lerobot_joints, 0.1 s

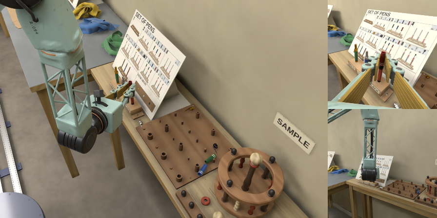R joints 32 54 131 109 77 -5, 752 -86 126, 74 62 -26, 64 -77 0, 15. Torso joints 144. Camera 453 -895 869, 35 61 -71, 87 -49 0
{"j1.pos": 32.1, "j2.pos": 54.5, "j3.pos": 130.7, "j4.pos": 109.0, "j5.pos": 76.8, "j6.pos": -5.0, "grip.pos": 8, "t1.pos": 143.7}

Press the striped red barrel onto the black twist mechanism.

{"j1.pos": 32.1, "j2.pos": 55.1, "j3.pos": 130.5, "j4.pos": 109.3, "j5.pos": 76.9, "j6.pos": -5.6, "grip.pos": 0, "t1.pos": 143.7}
